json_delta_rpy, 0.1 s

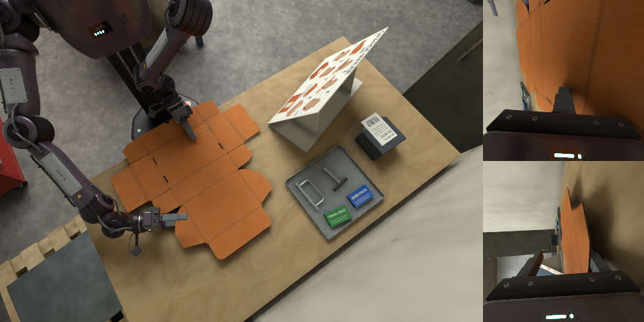R 736 -131 941, 46 87 -18, -1 -19 -98, 82. L 473 46 903, 81 0 -59, -59 -1 -81, 0. Base. Camera 905 -22 1786, -26 18 -95, 55 84 1

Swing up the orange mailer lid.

{"right": {"position": {"x": -0.4, "y": -0.2, "z": 0.3}}, "left": {"position": {"x": -0.2, "y": 0.0, "z": -2.0}, "rotation": {"roll": 0.1, "pitch": -0.3, "yaw": 0.0}}}
